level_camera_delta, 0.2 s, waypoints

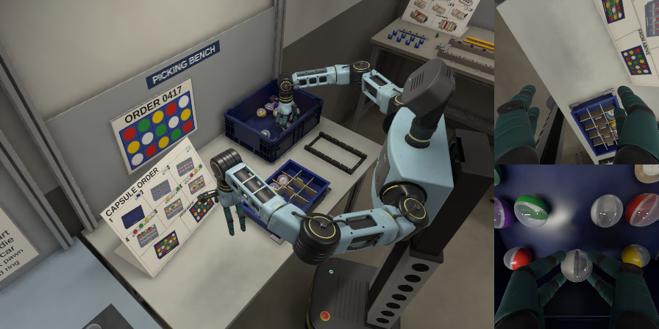R 183 1066 1271, 10 99 -9, 66 0 75, 29, tips 18 -23 130, 19 23 130, -19 23 130, -19 -23 130. L -56 910 662, 0 100 0, -40 0 92, 112, tips 18 66 131, 19 -66 131, -19 -66 131, -19 66 131. Base. Camera 1160, 0 72 69, 100 0 0

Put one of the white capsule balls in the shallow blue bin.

R500428497500500500485t500507498i500489496m500489496r500511497 L500500500500500500500t500500500i500500500m500500500r500500500 B500500500
